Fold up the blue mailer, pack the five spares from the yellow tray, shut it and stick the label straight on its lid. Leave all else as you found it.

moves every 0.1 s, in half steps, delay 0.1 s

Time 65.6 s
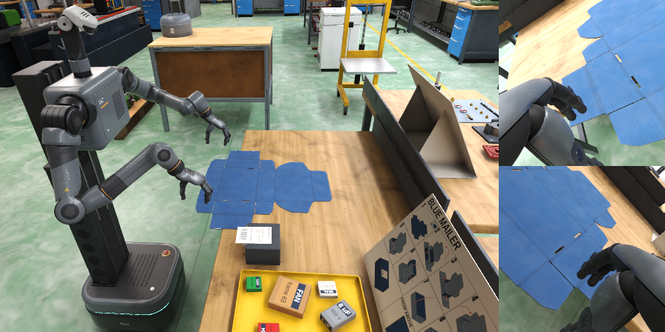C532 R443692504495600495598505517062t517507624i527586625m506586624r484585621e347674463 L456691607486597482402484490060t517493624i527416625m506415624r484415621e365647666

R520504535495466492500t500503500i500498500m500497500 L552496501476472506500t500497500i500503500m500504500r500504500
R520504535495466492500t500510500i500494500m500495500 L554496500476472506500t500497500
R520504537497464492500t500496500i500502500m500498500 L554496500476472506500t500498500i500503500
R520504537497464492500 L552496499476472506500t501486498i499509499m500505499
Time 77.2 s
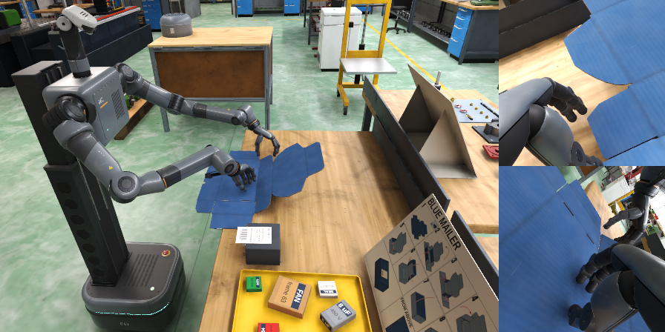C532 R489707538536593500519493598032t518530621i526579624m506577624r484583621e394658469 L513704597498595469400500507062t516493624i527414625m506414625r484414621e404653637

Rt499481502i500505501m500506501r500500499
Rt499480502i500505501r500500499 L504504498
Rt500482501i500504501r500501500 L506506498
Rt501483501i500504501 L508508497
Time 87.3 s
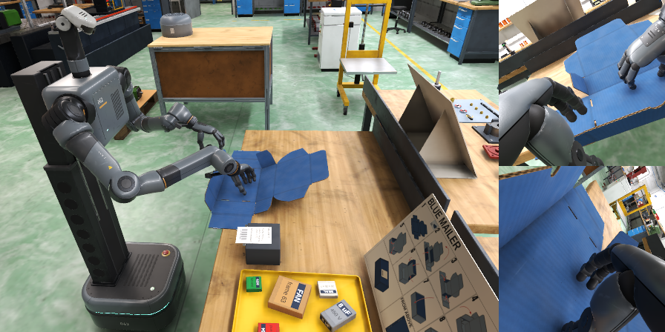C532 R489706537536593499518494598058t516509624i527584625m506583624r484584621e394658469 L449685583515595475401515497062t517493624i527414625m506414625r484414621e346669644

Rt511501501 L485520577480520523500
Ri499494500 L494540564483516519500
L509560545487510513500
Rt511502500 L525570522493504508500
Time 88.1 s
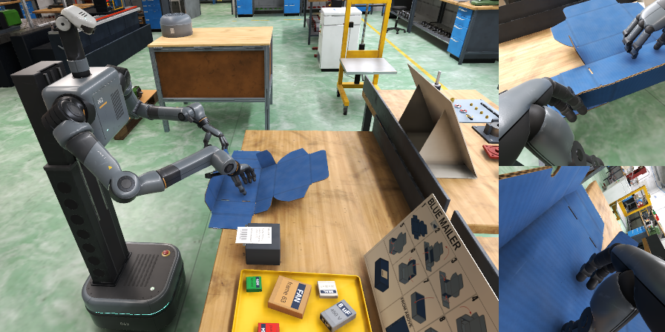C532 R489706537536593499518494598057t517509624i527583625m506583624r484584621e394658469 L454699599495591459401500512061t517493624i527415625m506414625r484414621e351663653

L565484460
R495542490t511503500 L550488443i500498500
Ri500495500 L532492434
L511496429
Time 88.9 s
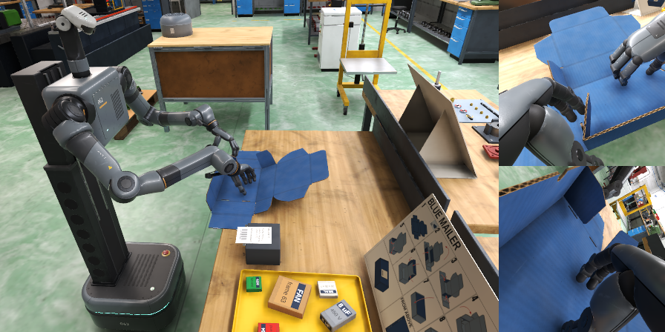C532 R489706537536593499518494598056t517510624i527582625m506583624r484584621e394658469 L463695577496591459401500511062t517493624i527413625m506414625r484414621e364670643

L502506494
hold
Li500501500
Ri500496499 L508504505
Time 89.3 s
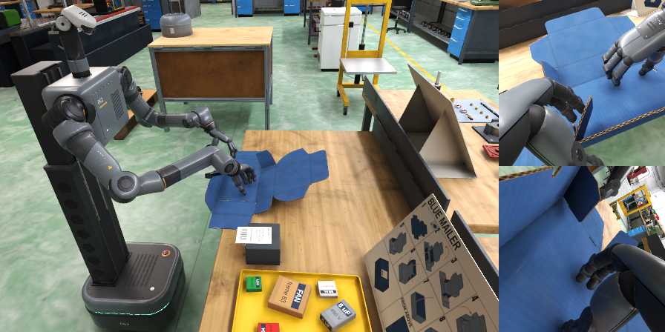C532 R489706537536593499518494598056t517510624i527582625m506583624r484584621e394658469 L462695576496591459401500511063t517493624i527413625m506414625r484414621e364670642

R495544492500502506500 L517502521
R495542492498502506500i500497499 L523500542i500501500
R495542492498502506500i500497500 L522502564502498502500
Rt510503500 L515504581i500502500
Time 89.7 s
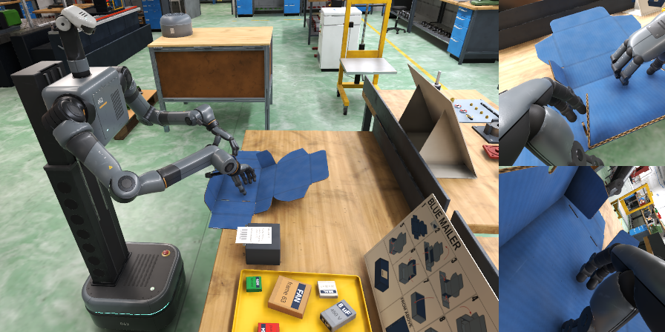C532 R489706537536593497518496598055t517511624i527582624m506583624r484584621e394657469 L465695584495591460401500511062t517493624i527414625m506414625r484414621e364668646

L512506593i500501500
R495542492498502504500 L512506597496498502500
Ri500497501 L510510593488496505500
L508510583479492511500
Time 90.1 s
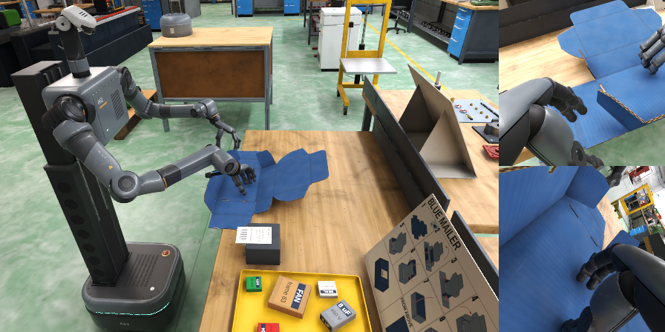C532 R489706537536593497518496598055t518511624i527582624m506583624r484584621e394657469 L466696604495590456400499510062t517493624i527415625m506414625r484414621e360662654

L506510563471488514500
Rt508503500 L503510544469488514500
L502510536469488514500
Rt507503500i500498501 L502510536469488514500
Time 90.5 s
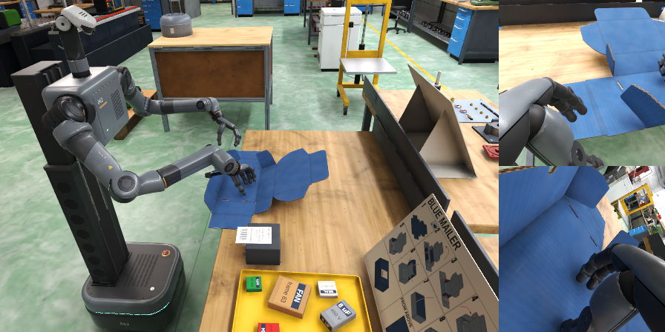C532 R489706537536593498518495598055t518511624i527582625m506583624r484584621e394657469 L466697615491577437401490502062t517493624i527415625m506414625r484414621e357661655

L501512538467486516500
L499512538467488516500
Rt506502500 L500512536467488516500
L500510536469488514500
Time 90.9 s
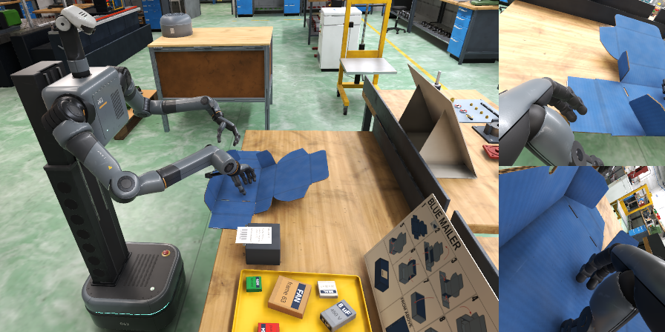C532 R489706537536593498518495598055t518511624i527582625m506583624r484584621e394657469 L465698622490558419402479497062t517493624i527415625m506414625r484414621e357662654

Ri500499500 L500510536469488514500
L500518536469488514500
Rt505502500 L502538530471488514500
L501558518477490512500
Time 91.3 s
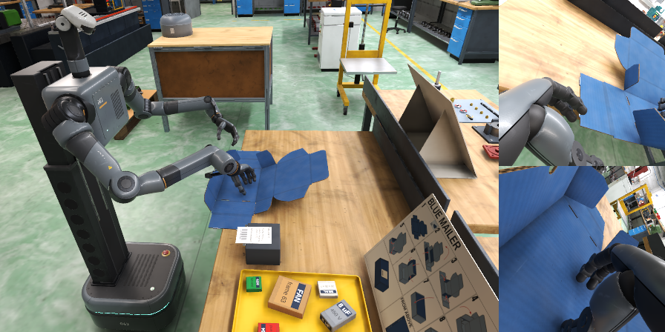C532 R489706537536593498518495598055t518511623i527582625m506583624r484584621e394658469 L464701629493537408405469494062t517493624i527415625m506414625r484414621e358664652

Rt505502501 L502572500487496507500
L501572480
Rt504502501i500500501 L501546462
L499518452
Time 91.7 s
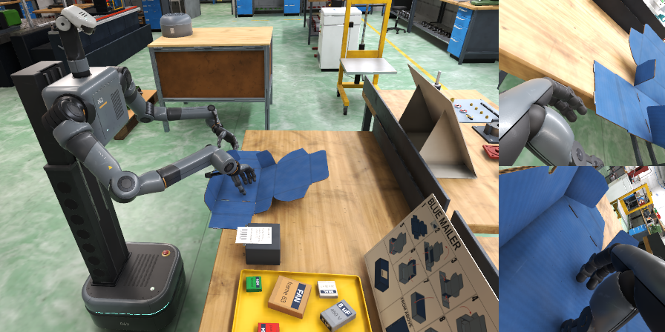C532 R489706537536593498519495598055t518511624i527582625m506583624r484584621e394658469 L463713626494532405406466495062t517493624i527415625m506414625r484414621e360667648

L501488456
L504466466504500500500
L514442477508504497500
Rt503501500 L521424479515508491500
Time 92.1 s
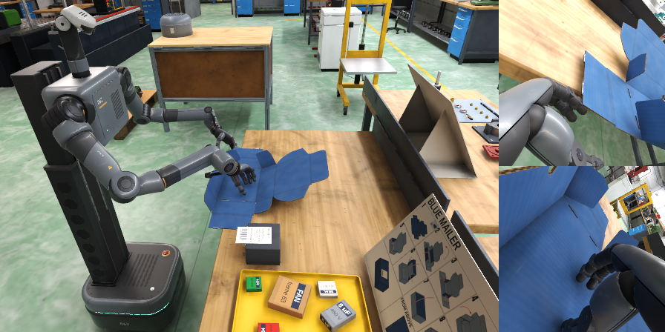C532 R489706537536593498519495598055t518511624i527582625m506583624r484584621e394658469 L463706619493535406406467494062t517493624i527415625m506414625r484414621e356667648

Ri500501500 L526416474523510488500
L524420464527512484500i500499500
L519426453529514482500
Rt503501500 L514436445529514482500
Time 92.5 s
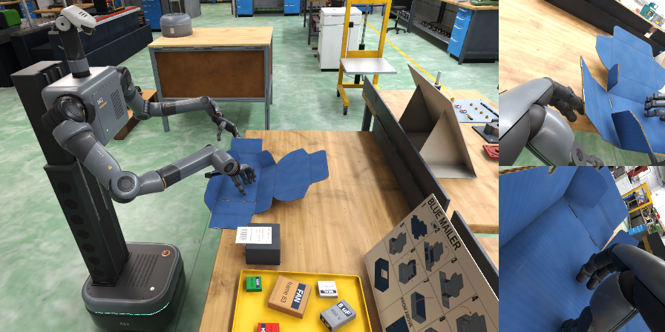C532 R489706537536593498519495598055t518511624i527582625m506583624r484584621e394658469 L466689612491553416402479498062t517493624i527415625m506414625r484414621e357663653

L510444439529514482500
Rt502501500 L509452428527516484500
L505462418527514484500
L502472408527514484500
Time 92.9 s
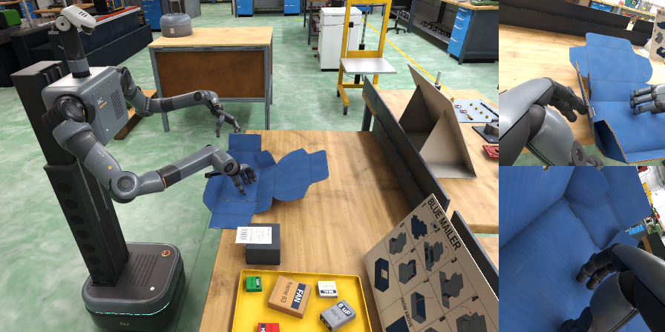C532 R489706537536593498519495598055t518511623i527582625m506583624r484584621e394658469 L466678598491571430400492505062t517493624i527414625m506414625r484414621e361661655

Ri500501500 L499486402521512487500
L497500400517508491500
Rt502500501 L496514404510504495500i500499500
Ri500501501 L498524414
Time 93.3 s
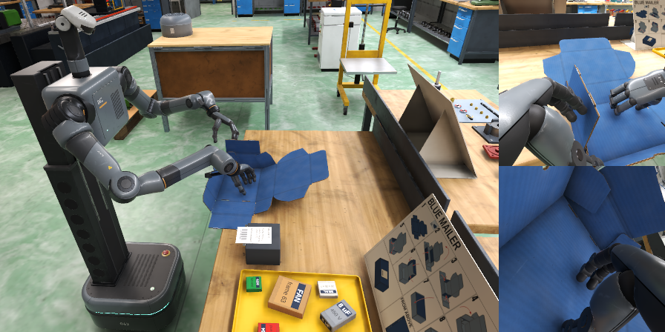C532 R489706537536593498520495598055t517511623i527583624m506583624r484584621e394658469 L464676577493580440401499510062t517493624i527414625m506414625r484414621e367664651

L500524434500502500500
Rt501500500 L501520454
L504514476
Rt501500500
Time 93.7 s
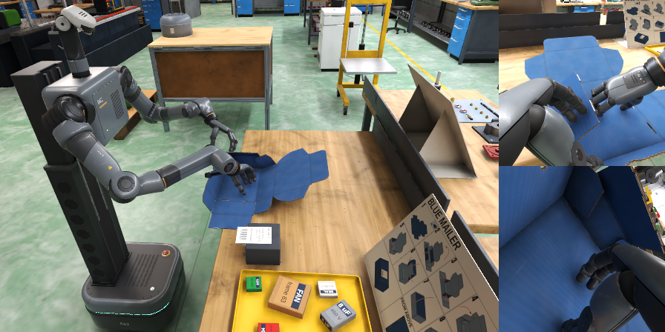C532 R489706537536593498520495598055t517511624i527582625m506583624r484584621e394658469 L463679567493580440401500511062t517493624i527413625m506414625r484414621e369667646

Ri500502501
hold
R506506498500500500500 Li500501500
Ri500503500
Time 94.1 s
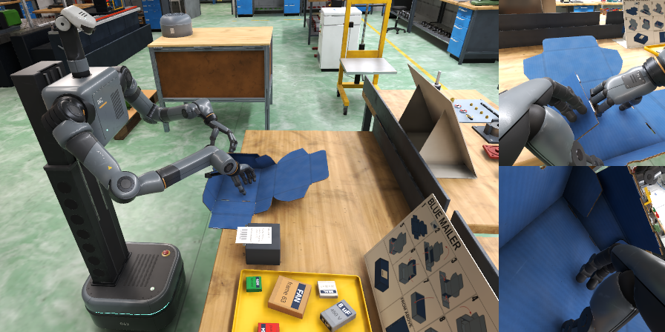C532 R489706537536593498520494598055t517511624i527583625m506583624r484584621e394658469 L463679567493580440401500511062t517493624i527414625m506414624r484414621e369667646

Rt501499500
Rt500499500i500499499
R498506500
R500500500
